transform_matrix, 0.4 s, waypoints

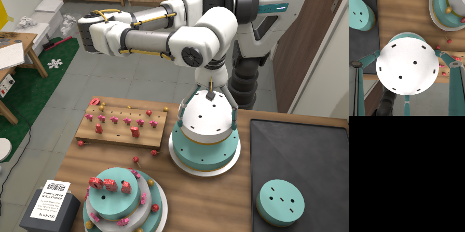R 404 -244 1014, 0 0 -100, -63 -78 0, 167, tips 0 -88 199, 78 46 199, -79 46 199. Base. Camera 883 -343 1638, -61 0 -79, 5 100 -4
matrix: 0.777 -0.630 0.000 0.404 -0.630 -0.777 0.004 -0.244 -0.002 -0.003 -1.000 1.014; gripper: 0.167; thumb: 0.000 -0.088 0.199; index: 0.078 0.046 0.199; middle: -0.079 0.046 0.199
base: 0.000 0.000 0.000

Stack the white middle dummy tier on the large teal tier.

matrix: 0.767 -0.642 0.002 0.403 -0.642 -0.767 0.003 -0.245 0.000 -0.004 -1.000 0.984; gripper: 0.153; thumb: 0.000 -0.074 0.203; index: 0.056 0.034 0.204; middle: -0.058 0.035 0.205
